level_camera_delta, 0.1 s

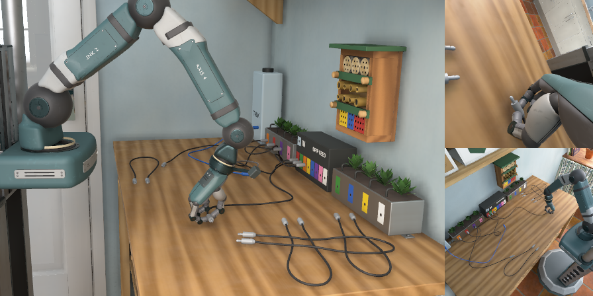R -25 472 1248, 13 93 33, -88 26 -39, 0, tips 18 36 105, 19 58 107, 6 44 67. Base. Camera 479, 0 22 97, 100 -2 0

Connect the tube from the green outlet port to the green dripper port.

R504492505511472484499t501503499i501496499m500500497 B500500500
